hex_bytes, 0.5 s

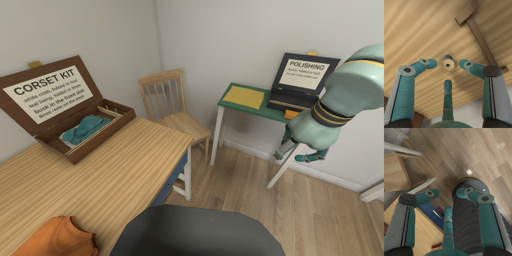R 274 327 255, 2 98 17, -11 17 -98, 40, tips 0 -28 147, 24 14 147, -24 14 147. L -719 482 95, 0 100 -1, -58 0 -81, 52, tips 0 34 147, 29 -17 147, -29 -17 147. Base. Camera 553, 0 68 73, 100 0 0

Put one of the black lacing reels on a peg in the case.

800800800800800800B5D8008008008008008008008008007FF7FE8FA800800800A1F800800800800800800800800800800800800
